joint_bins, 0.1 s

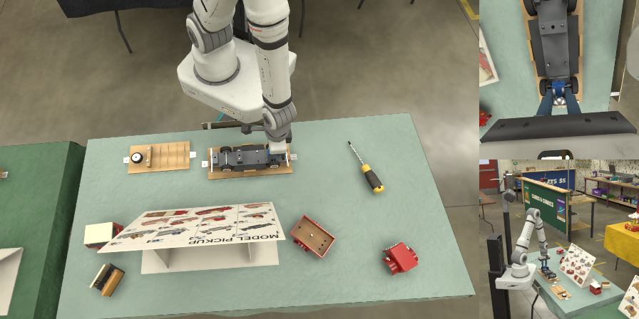R joints -64 28 137 0 15 -61, 214 317 67, 0 0 -100, -82 -57 0, 23. Torso joints 531. Base. Camera 578 463 892, -31 -25 -92, -52 85 -6

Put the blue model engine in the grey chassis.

128 131 128 128 125 128 45 128 128 128 128
